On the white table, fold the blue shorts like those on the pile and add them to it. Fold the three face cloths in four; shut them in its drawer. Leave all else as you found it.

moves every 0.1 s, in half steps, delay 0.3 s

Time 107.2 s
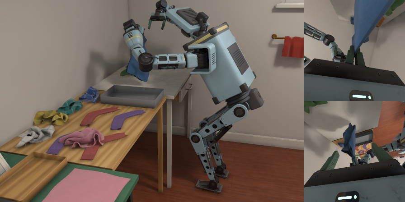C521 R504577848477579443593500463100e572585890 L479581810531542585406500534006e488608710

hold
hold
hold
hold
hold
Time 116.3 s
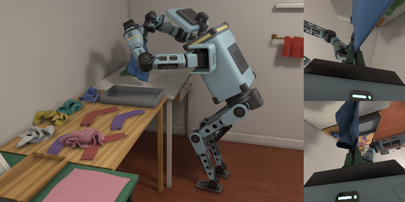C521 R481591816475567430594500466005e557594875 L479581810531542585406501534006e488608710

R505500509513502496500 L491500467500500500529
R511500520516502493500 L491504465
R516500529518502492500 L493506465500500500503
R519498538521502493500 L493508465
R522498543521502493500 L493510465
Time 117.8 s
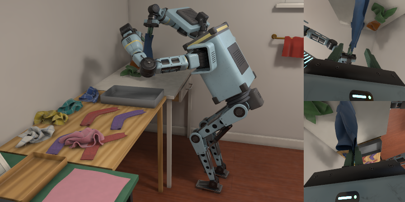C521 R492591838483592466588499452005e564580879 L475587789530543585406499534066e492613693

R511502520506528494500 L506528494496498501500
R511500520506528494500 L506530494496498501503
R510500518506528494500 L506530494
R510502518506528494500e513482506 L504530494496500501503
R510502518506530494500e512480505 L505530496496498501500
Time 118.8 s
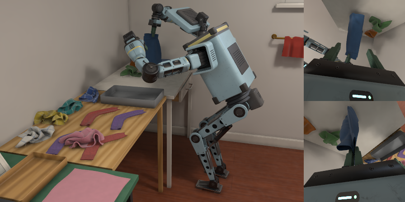C521 R498592849481598488550499414005e570575883 L478602786527549583405499531080e496619685

R512500517500532500500e517496513 L506520504498498501500
R513498519500532500500e514496512 L506520506
R513498519500532500500e516494512 L506522506498500501500
R512500517500532500500 L507522508496500499504
R512500517500532500500 L508520510496498501500
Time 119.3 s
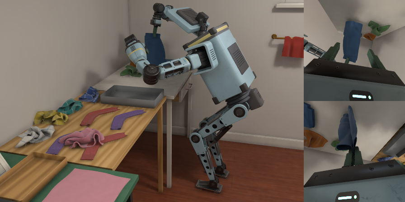C521 R501592854482598496523500403005e574573886 L479608786525551582405499530085e497621683

R512500517500532500500 L508520512498498501500
R512498517500534500500 L509520514498498501500
R512498517500534500500 L509518514498498501505
R512500517500532500500 L509518514498498501500
R512500517500532500500 L507516515498498501500
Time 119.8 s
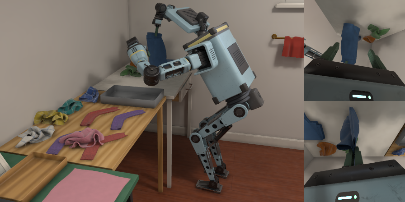C521 R505592859481598502492500400005e577572888 L481614789524553581404500529089e497623684

R512498517500532500500 L507516515496498501500
R511498515500532500500 L507514515496500501504
R511500515500532500500 L507512515498500501500
R511500515500532500500 L506512513498498501500
R511498513500532500500e511490503 L506512511
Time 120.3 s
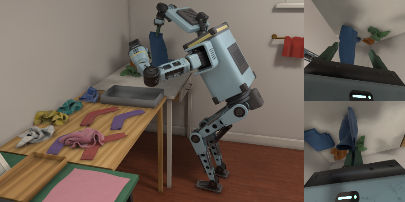C521 R508592863482598508462500408005e580571890 L483619793522556580404500527098e497624686

R509498514500532500500 L506510511498498501500
R509500514500532500500 L503508510
R507500516500532500500 L503508510498500501503
R507500515500530500500 L503508510
R508498512500530500500 L503506510
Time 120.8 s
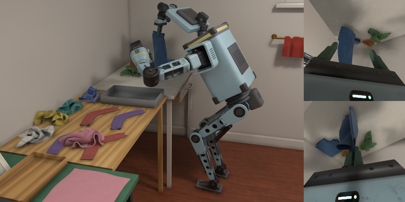C521 R511592867485598513435500424005e582569891 L485622797521557579403500526098e496625688

R508498512500530500500 L503506510
R506500513500530500500 L503506510
R506500513500528500500 L502506508
R508500512500528500500 L502506508
R508500512500528500500e506492498 L504506507
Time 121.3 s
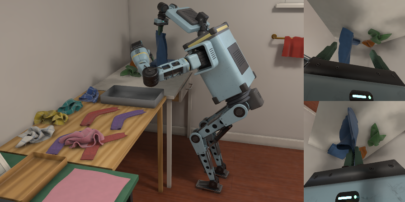C521 R513592871490598516416500445005e583569891 L486624799521558579403500526101e495626690

R506500513500528500500 L504506507e498498501
R506498511500528500500 L502504508e498496501
R508498510500526500500 L502502508
R507498508500526500500 L502504508
R505500509500526500500 L502504508
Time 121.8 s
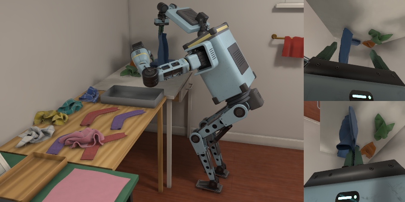C521 R514592875494598518405500470005e584568891 L487625801521558579403500526101e495626691

R505500509500524500500 L502504506
R505500509500524500500 L502504506
R505498509500524500500 L502502506
R505498509500522500500 L502502506
R504500507500522500500e504492499 L502502506
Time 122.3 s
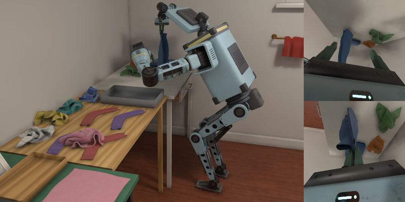C521 R516592877499598519400500493005e584567891 L487626803521558579403500526101e495626692

R504500507500522500500e503490497 L502502506
R504498507500520500500e503492497 L502500506
R502498506500518500500e503494497 L502500506
R502498506500518500500
R504500505500516500500 L501500504
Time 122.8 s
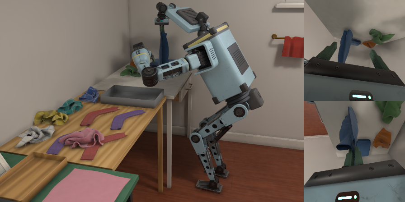C521 R517592880503598519401500515005e584566890 L488627805521558579403500526101e494627693

R503500501500510500500
hold
R500500500
hold
hold
